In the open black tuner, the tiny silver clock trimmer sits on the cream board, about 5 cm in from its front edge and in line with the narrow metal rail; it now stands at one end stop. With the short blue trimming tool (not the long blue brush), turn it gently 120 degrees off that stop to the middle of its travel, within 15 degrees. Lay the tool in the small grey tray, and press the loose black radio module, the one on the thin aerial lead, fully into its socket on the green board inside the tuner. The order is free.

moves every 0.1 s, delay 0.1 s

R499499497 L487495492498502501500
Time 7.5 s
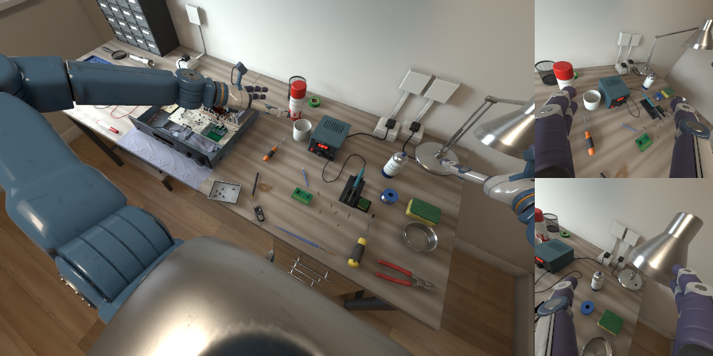C559 R616596322528540587591461489126t500425646i512574647m488574647e589505222 L499607381586542530542477412126t500575645i512426647m488426647e389548314

hold
R502499497
hold
hold
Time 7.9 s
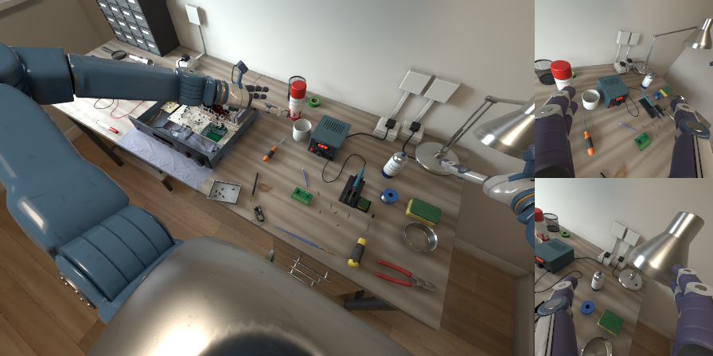C559 R616597322528541587591461489126t500425646i512574647m488574647e588505222 L499607381586544527540476412126t500575645i512426647m488426647e391544315

hold
hold
hold
hold
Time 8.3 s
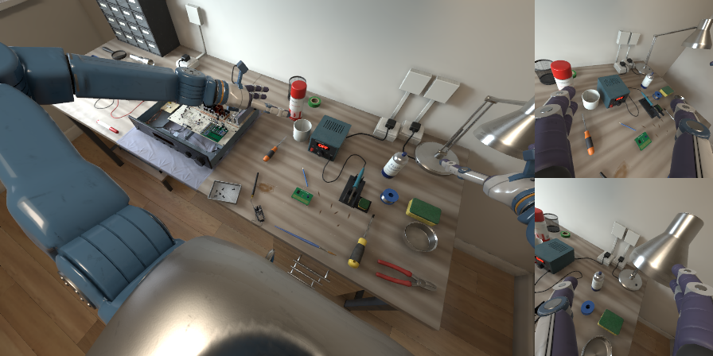C559 R616596322528541587591461489126t500425646i512574647m488574647e589505222 L500607381586544527540476412126t500575645i512426647m488426647e391544315

R498499497500499500500t500501500i500499500m500499500 L487495489501502501500t500499500i500501500m500501500
R489500495501495503500t500512500i500488500m500488500 L491499486504510506500t500488500i500512500m500512500
R480502494503490506500 L498505485508518512500i500512500m500512500
R475505492504487509500t500510499i500490499m500490499 L506508486510523515500t500490500i500511500m500511500
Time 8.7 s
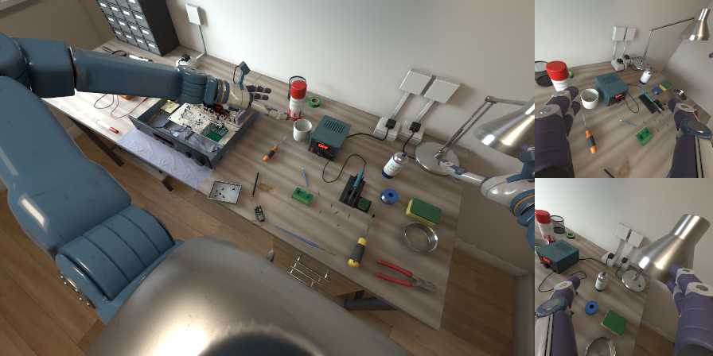C559 R613597321522541589593464493117t500432646i512566647m488566647e590505221 L501608379586547521533482407118t500568646i512433647m488433647e394541316

R472506492504485510500t500507499i500490499m500490499 L511510487511524515500t500493500i500511500m500511500
R470506492504484510500t500506500i500489500m500489500 L513511488511525515500t500494500i500511500m500511500
R469505493504484510500t500506500i500488500m500488500 L513511489511525514500t500494500i500511500m500511500
R468505494504484510500t500506500i500488500m500488500 L513512490511525514500t500494499i500511499m500511499
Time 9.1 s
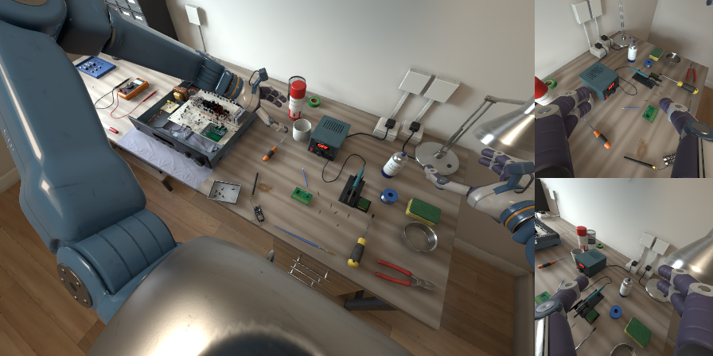C559 R599599320498537593596476512094t500442646i512553647m488553647e596510216 L506614375578563501500502400094t500558646i512447647m488447647e415525322

R468506494504484510500t500507500i500488500m500488500 L514512490511524514500t500493500i500511495m500511495
R469506494504484510500t500508500i500488500m500488500 L515512490511524514500t500492500i500512490m500512490
R469506494504484510500t500509500i500488500m500488500 L515512490511524513500t500491499i500513485m500513485
R468506494504483510500t500509500i500488500m500488500 L515512490511524513500t500491496i500511489m500511489
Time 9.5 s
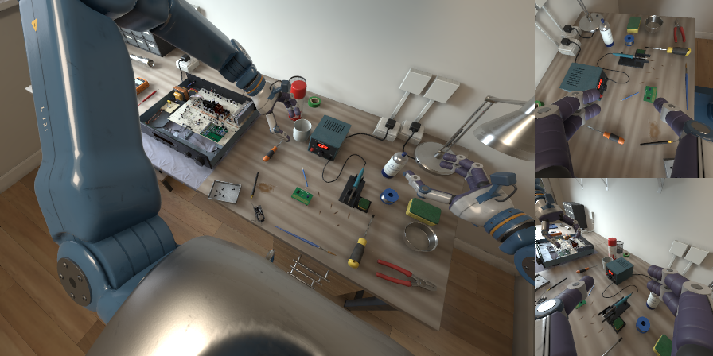C559 R585602319471529591594489533071t500450646i512539647m488539647e601514218 L513619371561578487463514408070t500550646i512463640m488463640e439518324

R469505495504484509500t500509500i500488500m500488500 L515512490511524514500t500491492i500510494m500510494
R472505496503486508500t500509500i500488500m500488500 L515512489511524514500t500491489i500510498m500510498
R478504496503489507500t500512500i500489500m500489500 L516511489511524513500t500488487i500513499m500513499
R487502496502493505500t500512500i500495500m500495500 L516512488511525513500t500490491i500511499m500511499
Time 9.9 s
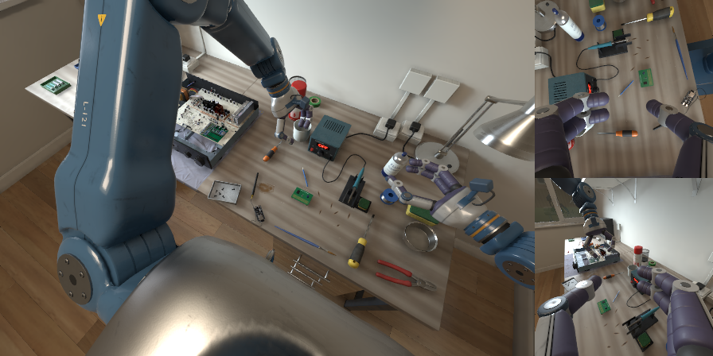C559 R572604317449520584585498552046t500462646i512525647m488525647e600517229 L520625366538591482430516430044t500537636i512476631m488476631e461517321

R496500497t500512500i500496500m500496500 L516512488511524513500t500492496i500505500m500505500
Rt500512500 L516512488511524513500t500494499i500503500m500503500
Rt500505499i500495499m500495499 L516511487511524513500t500495500
Rt500516494i500486495m500486495 L516512487511524513500t500492500
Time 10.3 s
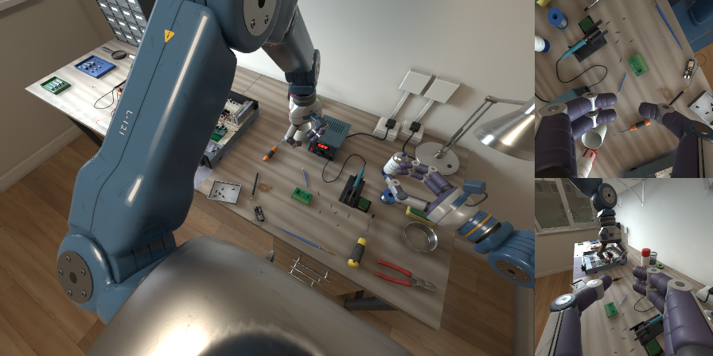C559 R570604317445517582583500556025t500477646i512519647m488519647e598519234 L527632362511599489406507466024t500526629i512484631m488484631e486519312

Rt500505499i500497499m500497499 L516512488511523512500
Rt500512496i500493498m500493498 L510507491507515507500t500494500
Rt500495503i500507503m500507503 L503501495t500500499
Lt500497498i500503499m500503499
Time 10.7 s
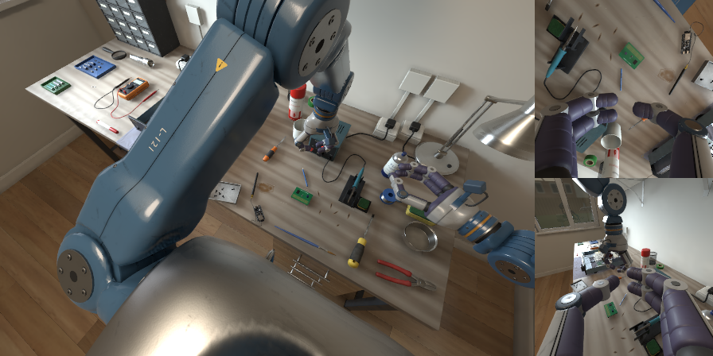C559 R570604317445517582583500556007t500487642i512511644m488511644e598519234 L531636360498600499401497488017t500519630i512485631m488485631e495522305

Lt500497500i500501500m500501500
Lt500496499i500503499m500503499
L500499497500500500500t500499501i500499500m500499500
R502499496
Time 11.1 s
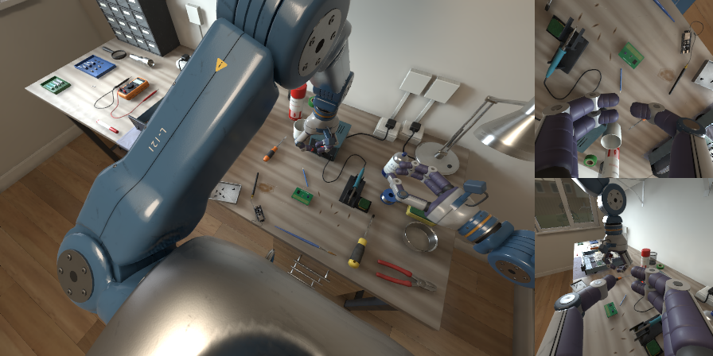C559 R570604317445517582583500556021t500480645i512518647m488518647e599519234 L531635359498600498401498488012t500516628i512487630m488487630e496522305

R502499496
hold
hold
L500499498
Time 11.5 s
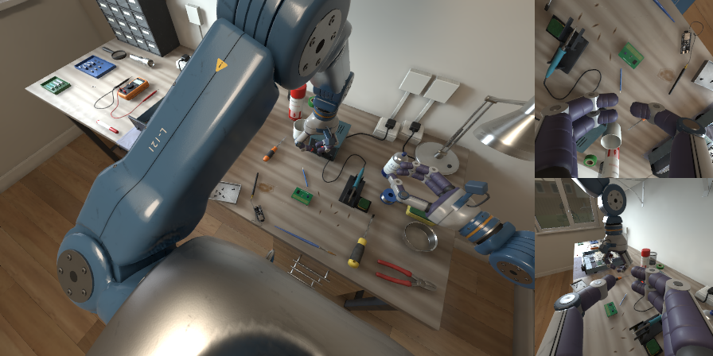C559 R570604317445517582583500556021t500480645i512518647m488518647e599519233 L531635360498600499401498488014t500516629i512485630m488485630e496522305

R501502497 L500501498
R501507497e496515517 L500507497e502527515
R501514498e495522517 L500514497e502534515
R500520498e495527518 L500519497e502539515
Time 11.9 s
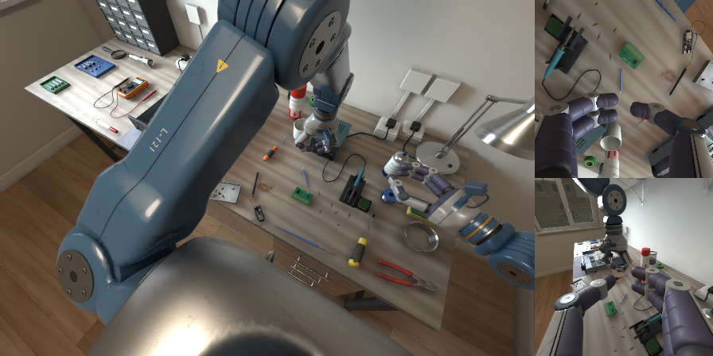C559 R570605317445517582583500556021t500480645i512518647m488518647e600518233 L531636360498600498401498488014t500516629i512485630m488485630e496521306

R500525498e496531521 L500524498e502542516
R500526498e496532521 L500525498e503543517
R501523498e496530519 L499522498e502541516
R500521498e496528517 L499520497e502539515
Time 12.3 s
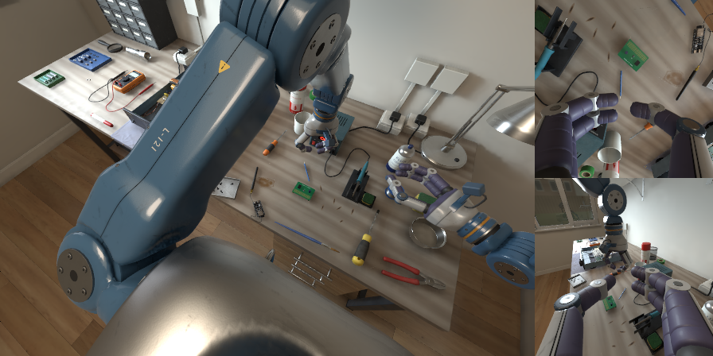C559 R570606317445517582583500556021t500480645i512518647m488518647e600519234 L531637360498600498401498488014t500516629i512485630m488485630e496522306

R500520497e495528516 L499520497e502539514
R500521497e496529517 L500521497e502540515
R500520498e496527516 L500519498e502538514
R500521498e495528517 L500520498e502539514
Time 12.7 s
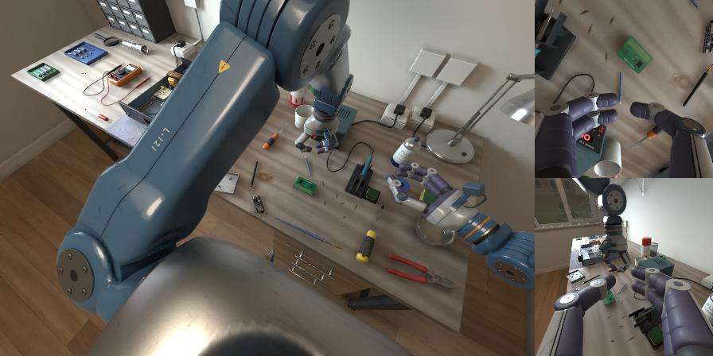C559 R571606317445517582583500556021t500480645i512518647m488518647e600519234 L532637360498600498401498488014t500516629i512485630m488485630e497522306

R500521498e496528516 L499520498e502539514
R500521498e496528516 L499520497e502539514
R501521498e496528516 L499521497e502539514
R501519498e496527516 L500519498e502538514
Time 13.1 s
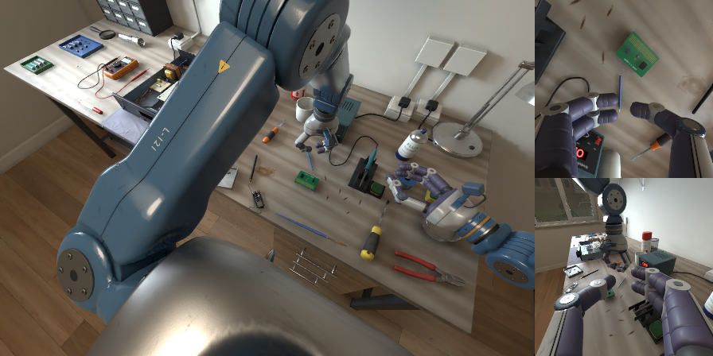C559 R571606317445517582583500556021t500480645i512518647m488518647e600519235 L532637360498600498401498488014t500516629i512485630m488485630e496522307

R500517498e495525514 L500516498e502536513
R500511498e494520511 L500510498e501532511
L499503497
hold
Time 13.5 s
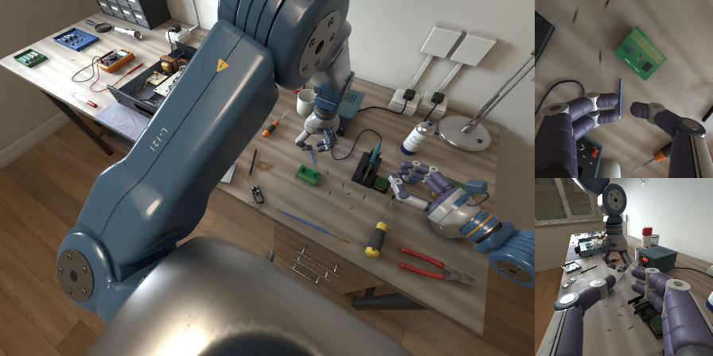C559 R571604317445517582583500556021t500480645i512518647m488518647e599519234 L532635360498600498401498488014t500516629i512485630m488485630e496522306

hold
hold
hold
L501506499
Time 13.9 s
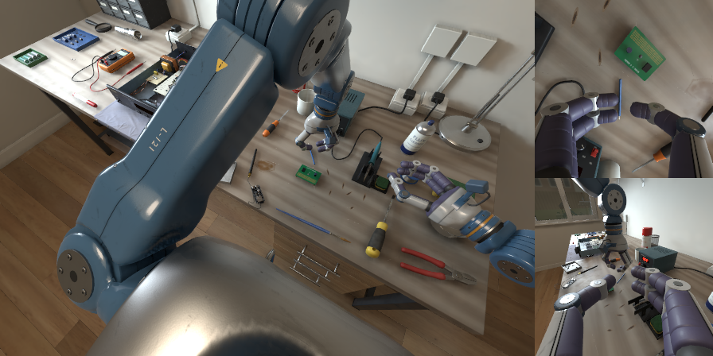C559 R571604317445517582583500556021t500480645i512518647m488518647e599519233 L532635360498600498401498488014t500516629i512485630m488485630e496522306

L501512499
L502521499501499499500
L503525500501498498500
L503524500
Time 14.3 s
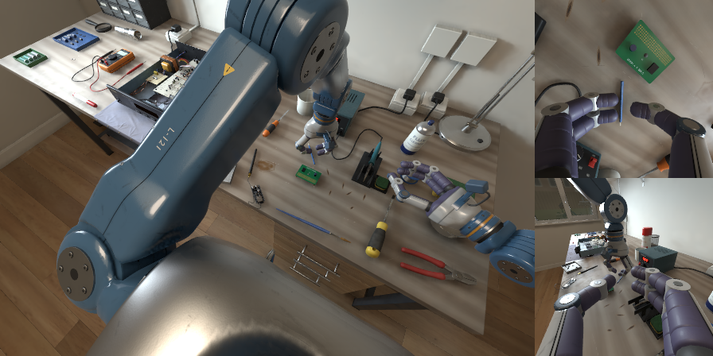C559 R571604317445517582583500556021t500480645i512518647m488518647e599519234 L532642361499600499401498487014t500516629i512485630m488485630e497526308

L501518499
L500513497
L499509497
hold
